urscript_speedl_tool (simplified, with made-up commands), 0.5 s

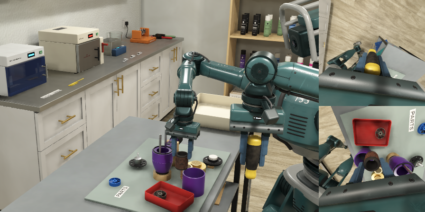R 91 636 1299, 0 100 1, -93 0 37, 46. L 214 407 811, 0 100 -1, -99 0 16, 29. Base. Camera 1622, 1 33 94, 100 -2 0

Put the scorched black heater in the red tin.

right: speedl(in_tool([0.143, -0.015, 0.064, 0.00, 0.00, 0.00]), a=5)
right: rq_move(172)
left: speedl(in_tool([0.000, 0.000, 0.000, 0.00, 0.00, 0.00]), a=5)
left: rq_move(253)
set_base([0.000, 0.000, 0.000])
